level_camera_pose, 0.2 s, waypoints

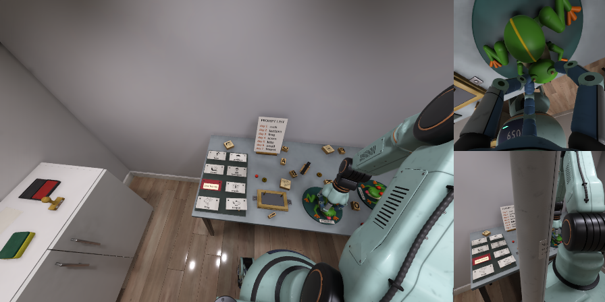R 445 707 220, -2 98 -20, 40 -18 -90, 28, tips 0 -5 146, 45 27 146, -7 4 145. Base. Camera 767, 0 79 61, 100 0 0
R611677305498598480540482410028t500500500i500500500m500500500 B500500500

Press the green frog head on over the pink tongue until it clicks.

R612676305497598481541484410013t500513492i481488498m518490488
